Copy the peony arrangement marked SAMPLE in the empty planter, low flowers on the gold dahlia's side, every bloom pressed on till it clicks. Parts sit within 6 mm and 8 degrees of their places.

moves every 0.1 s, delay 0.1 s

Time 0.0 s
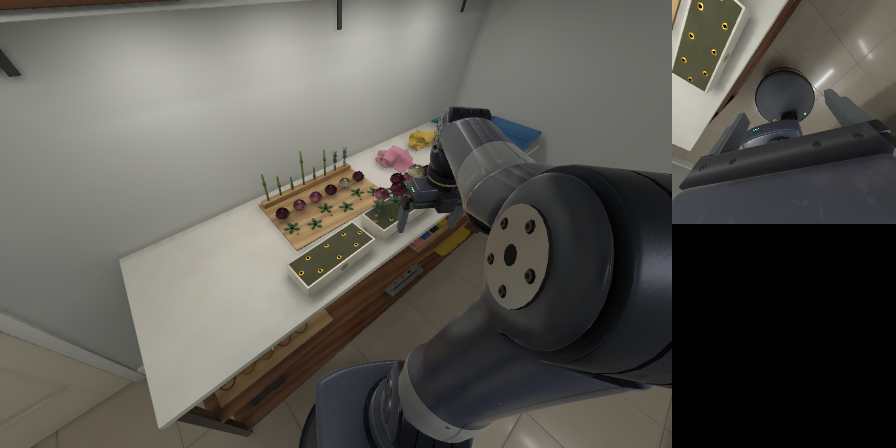C546 R549600349500600500599500512110e532522268

hold
R500497500
R500490500e500491500
R500482500e500482500
R501477500e500478500
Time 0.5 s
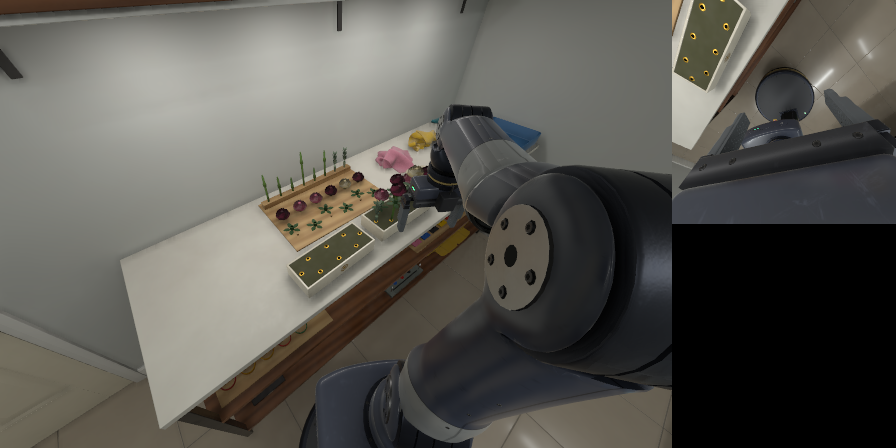C546 R549599349500600500599500512110e532523268

R501477500e500479499
R500480499e500480500
R500486499e500482501
R500495500
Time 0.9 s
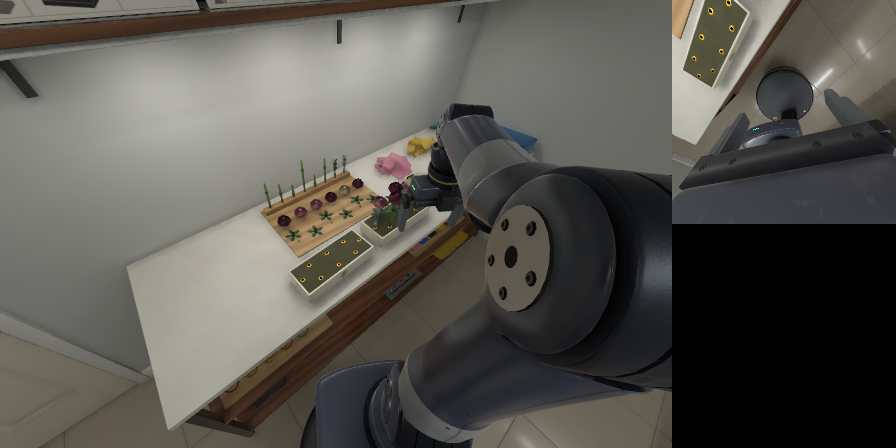C546 R549599349500600500599500512110e532523268

hold
hold
hold
hold
B501499500
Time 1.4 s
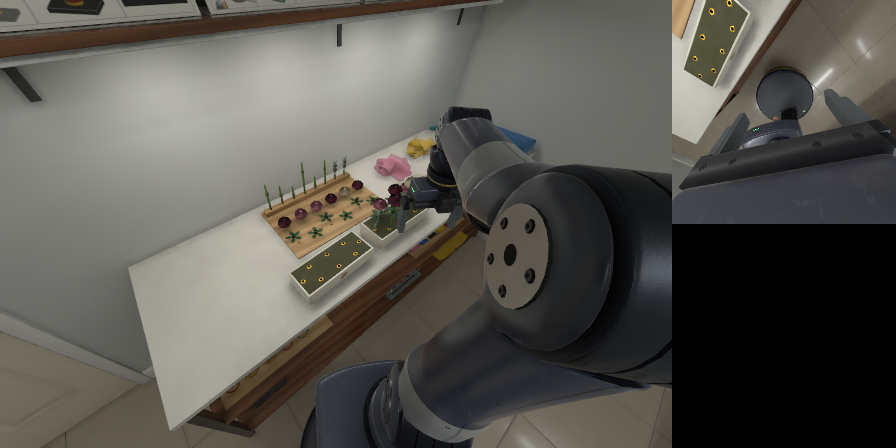C546 R549600349500600500599500512110e532522268

B505493500
B512485500
B519476500
B525468500
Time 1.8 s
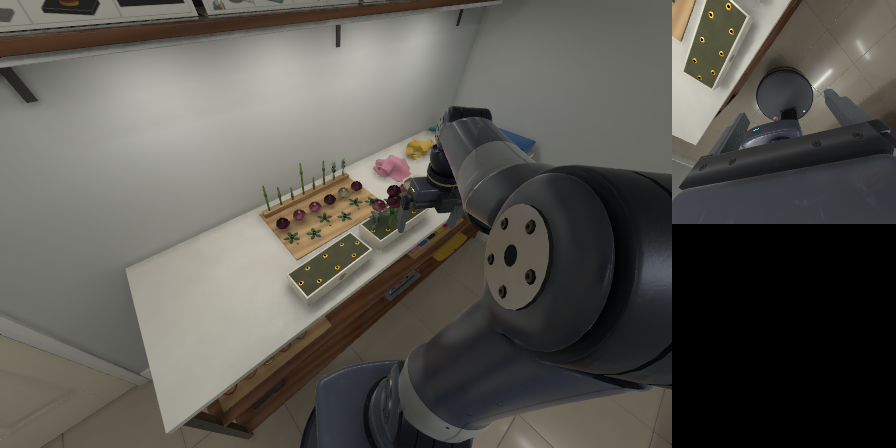C546 R549599349500600501599500512110e533521269

B530462500
B535456499
B538452499
B540449500
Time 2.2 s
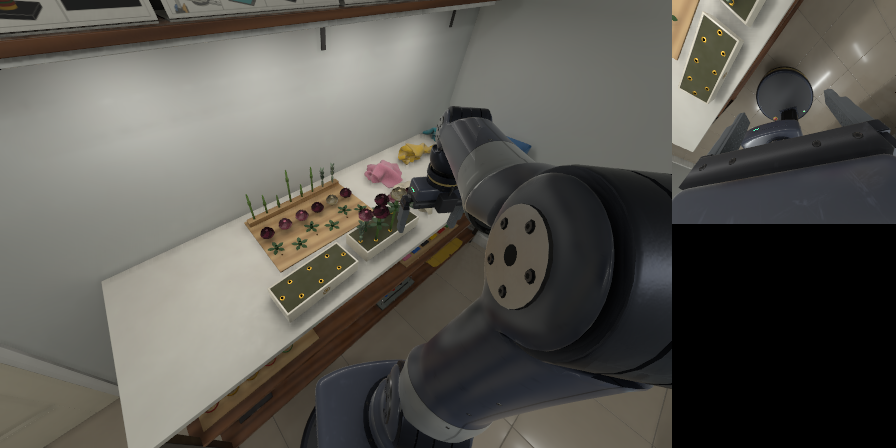C546 R549599349500600500599500512110e533521269

B541448500
B540449500
B538452500
B535455499
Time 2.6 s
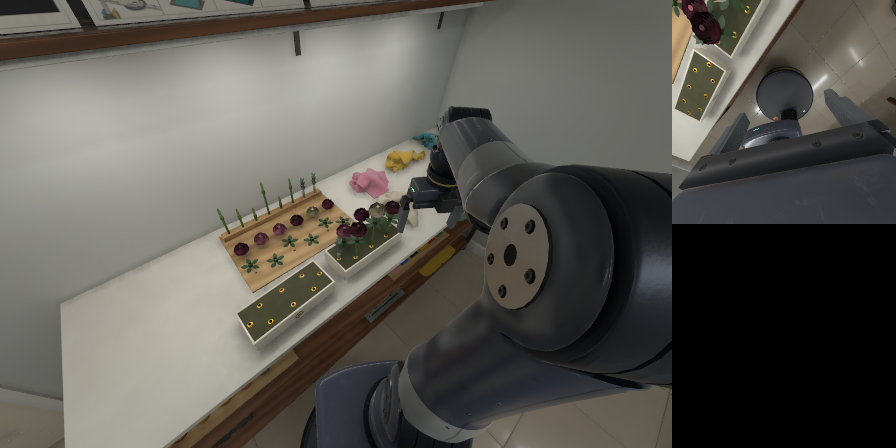C546 R549600349500600500599500512110e535522270

B531461499
B526467500
B519475500
B513483500
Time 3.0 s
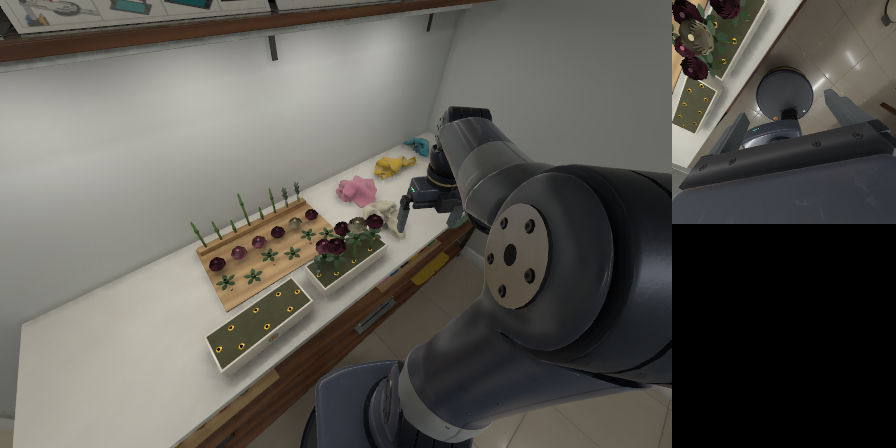C546 R548600349499600500599500512110e532522268

hold
hold
hold
hold
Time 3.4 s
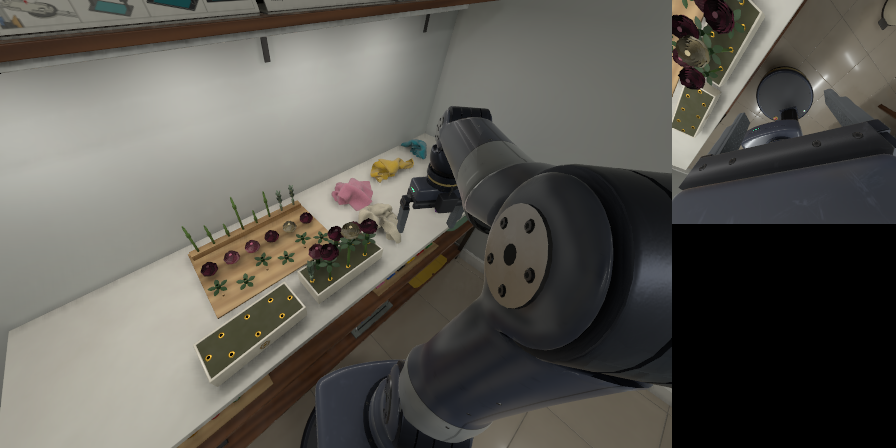C546 R549600349500600500599500512110e532522268

hold
R485504503502496500460
R469508507505492500460
R458510509506490501460
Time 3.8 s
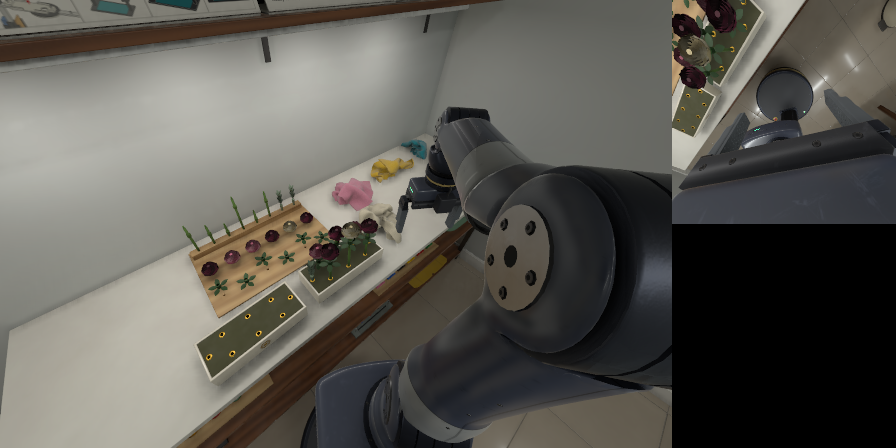C546 R546600350500600502599500514109e532522268

R453512511507489502460
R452512512507488503460
R451512511507488503460
R451512511507489503460
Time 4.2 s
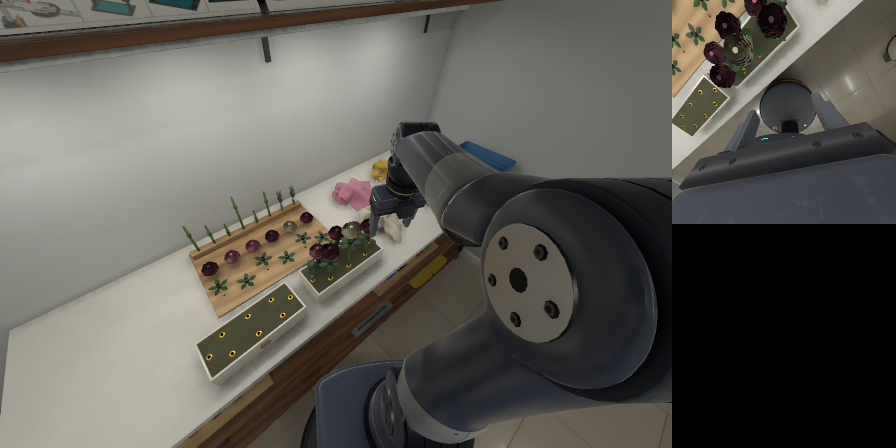C546 R529605354498599510596500528077e532521267

R450513511507490503463
R451513511507490504500
R451513511507491504500
R451514511507492504500
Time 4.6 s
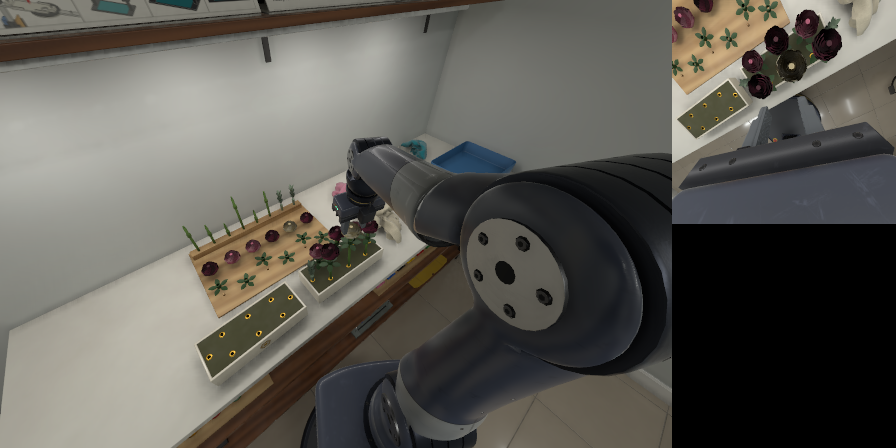C546 R507610359492598519590499543041e530522272

R451515511507492505500
R451516511507493505500
R452516511506494505500
R453517511506495505500
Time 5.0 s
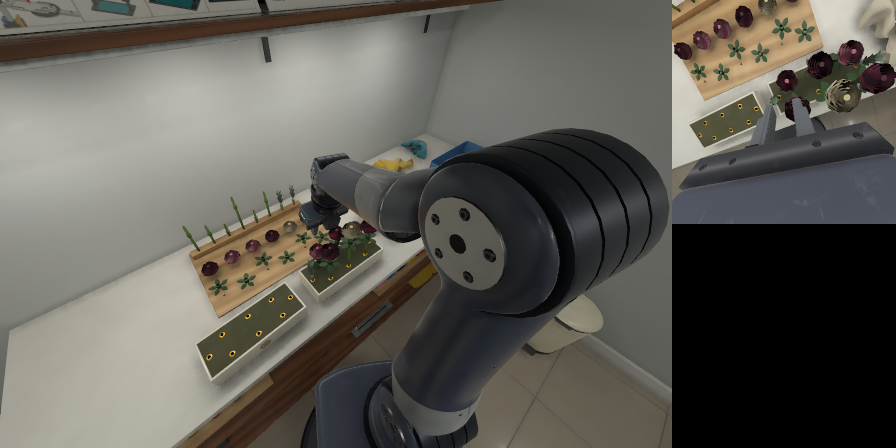C546 R485617363483595527584500554026e525523279

R453518511506495505500
R453519511506495505500
R453520511506495505500
R454519510506496505500
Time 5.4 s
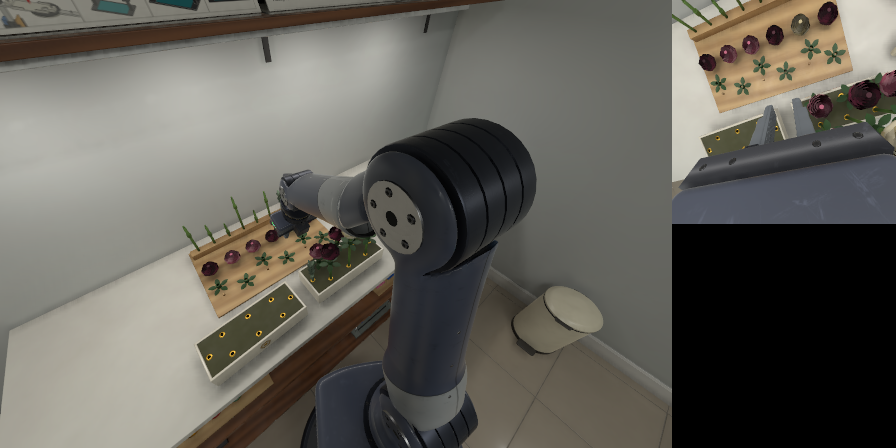C546 R461626368474590534579500561026e516526289

R453519510506496505500
R453519510505496505500
R454519511505496505500
R454519511506495505500
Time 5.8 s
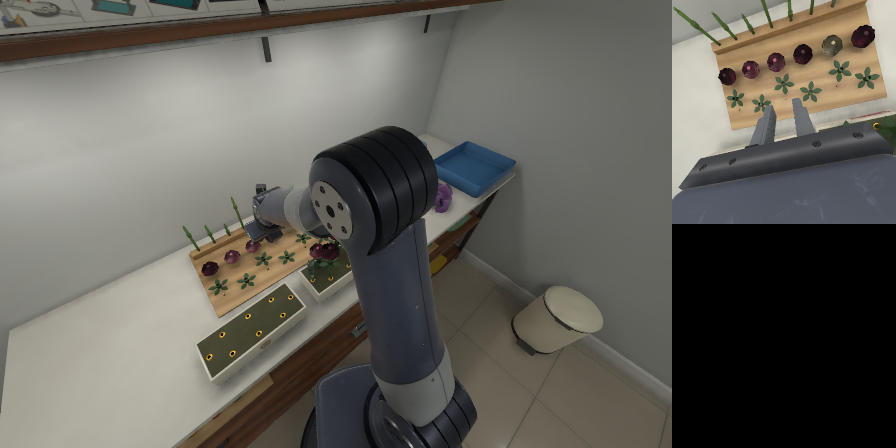C546 R440635372466586539575500566026e504532298

R453519510506495506500
R454519510505495506500
R453519510505495505500
R453519510505495505500
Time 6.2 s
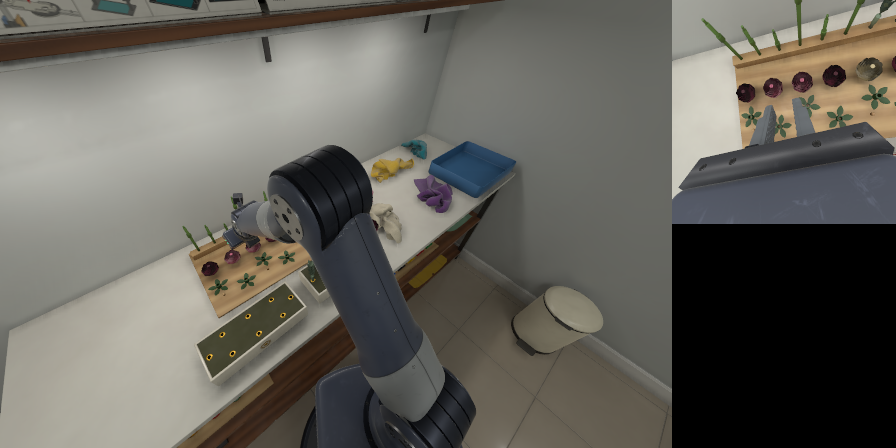C546 R420644377457580543571500571026e491542306

R454519510505496506500
R454519510505496506500
R454518509505496506500
R455518510505496506500
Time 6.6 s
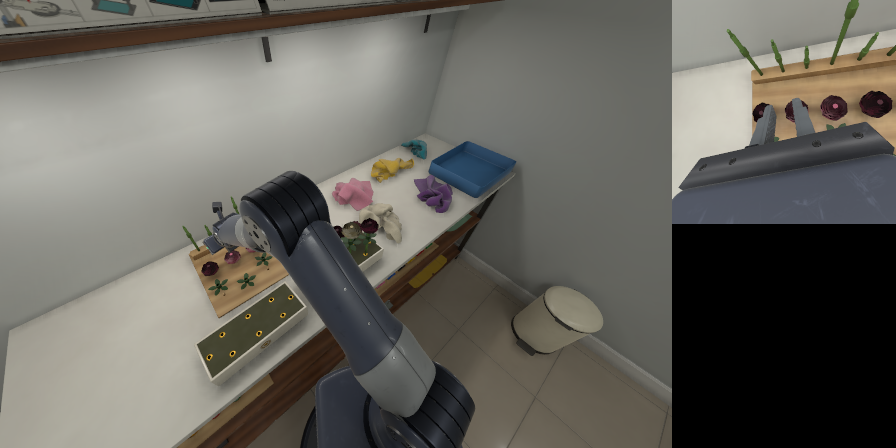C546 R399653380448573545566500575026e479555312

R457518509505496506500
R465514508504497505500
R476509506503498503500
R488504503
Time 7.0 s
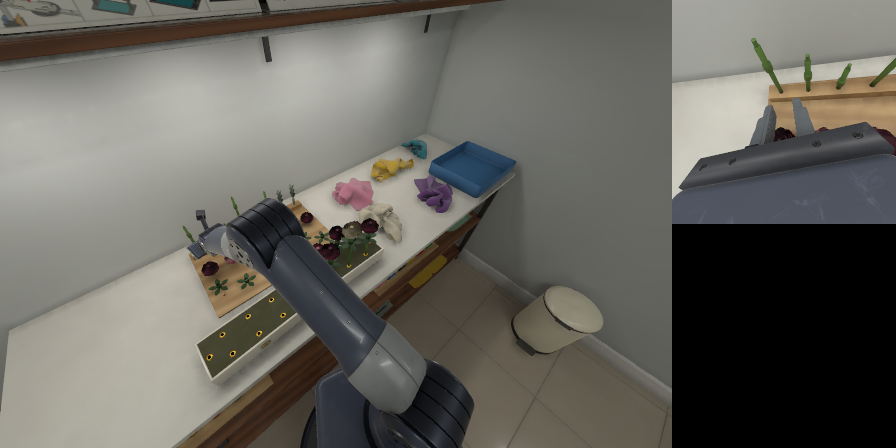C546 R380660384441566546562500579026e469570315

R497501500501500501500
hold
hold
hold
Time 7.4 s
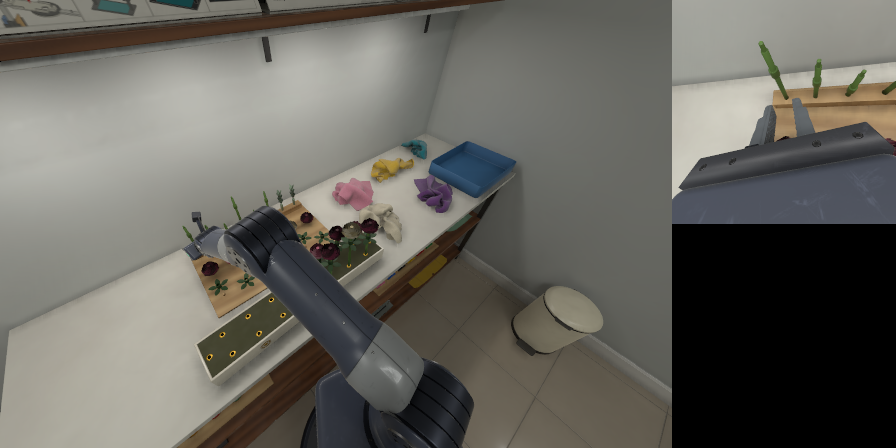C546 R377662385439564547561500579026e467574316

hold
R502498500
R502497500
hold
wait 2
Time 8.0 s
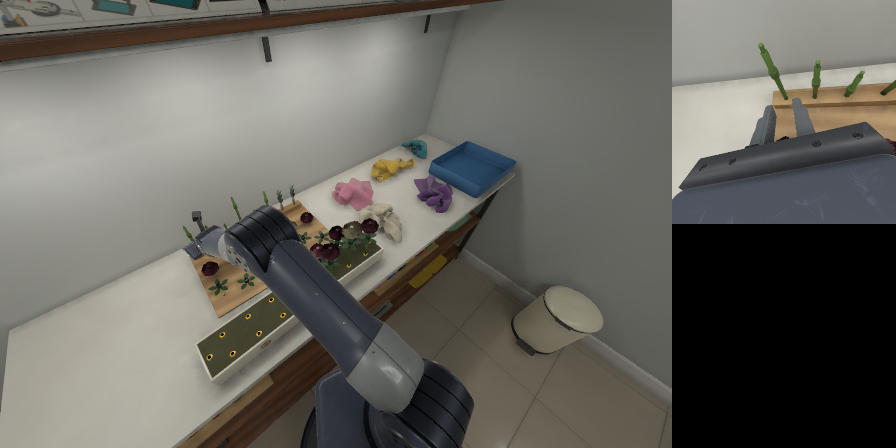C546 R377661385439564547561500579026e467573316

R490506507
R480512514
R479513515
R483509513
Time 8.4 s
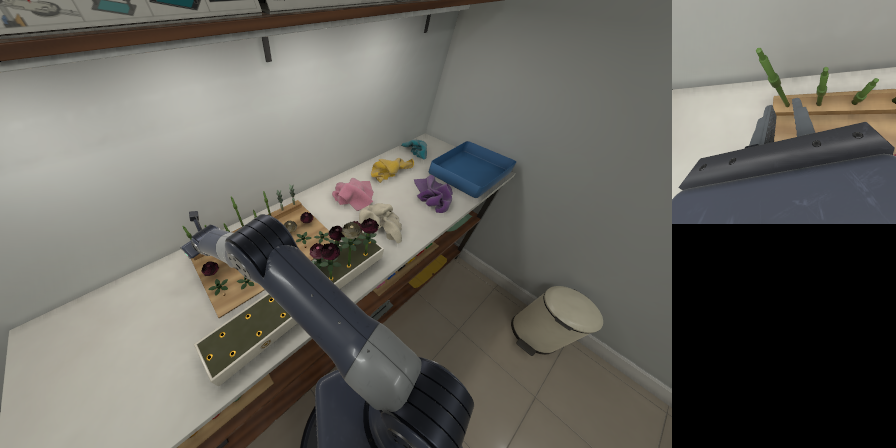C546 R373665388440565547561500579026e465580317

R486507511
R489507509
R494504505
hold
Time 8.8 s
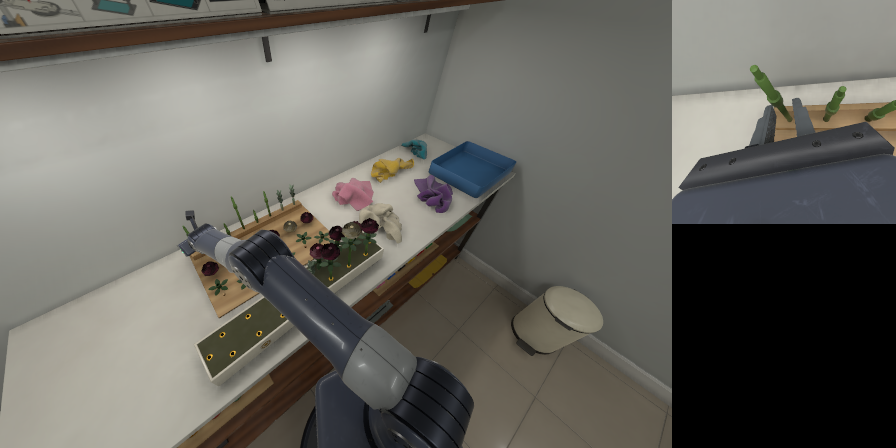C546 R366669393440565547561500579026e462593319

hold
R501498499500500500474
hold
hold
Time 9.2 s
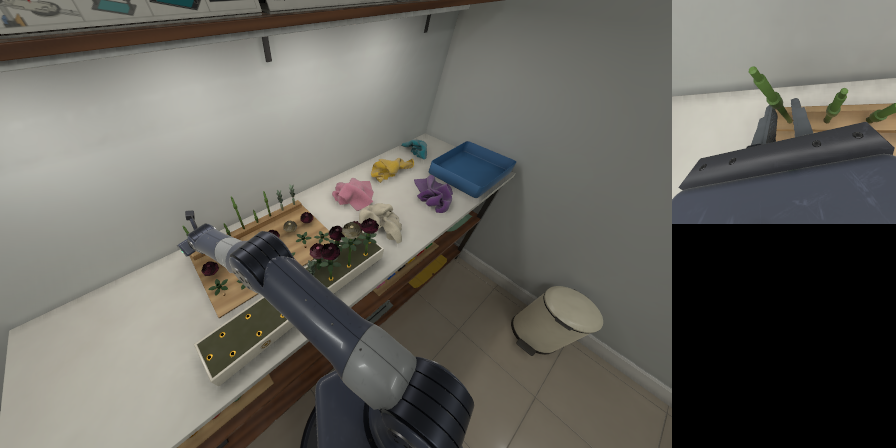C546 R365669394440565547561500579019e462594320

hold
hold
hold
R501497500
R501488499
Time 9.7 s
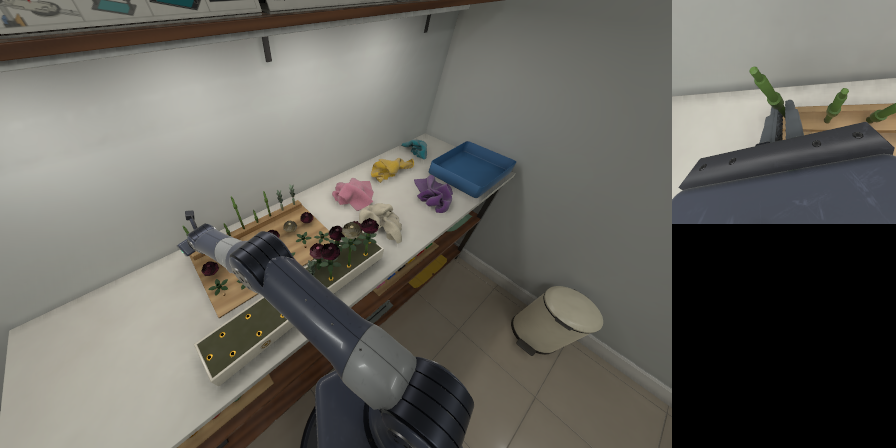C546 R365669393440565547561500579008e462594320

R501478499
R501474499
R502475498
R507478490500499500500
